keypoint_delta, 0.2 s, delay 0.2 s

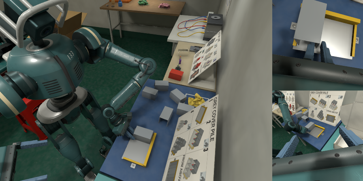R -310 491 207, 87 35 35, 38 -1 -93, 110. L -47 786 452, 58 78 -22, -36 0 -93, 17. Base. Camera 826, -3 70 72, 100 4 0

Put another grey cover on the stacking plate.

R500500500 L474461515486499463513501538 B500500500
